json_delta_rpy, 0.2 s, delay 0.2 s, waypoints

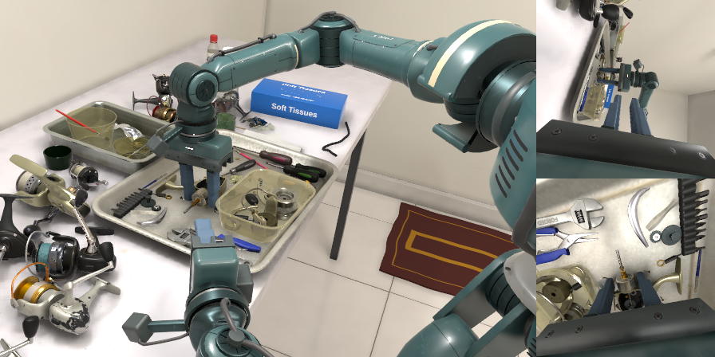R 379 -446 21, -9 5 -100, 64 -76 -9, 40. L 450 -213 119, -18 -98 0, -1 0 100, 16. Camera 620 299 530, -38 -77 -51, -92 39 10

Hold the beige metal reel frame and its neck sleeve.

{"right": {"position": {"x": 0.2, "y": 0.6, "z": -0.7}, "grip": 0.00}, "left": {"position": {"x": -0.6, "y": 0.9, "z": 0.5}, "rotation": {"roll": 0.5, "pitch": 0.5, "yaw": 0.6}}}
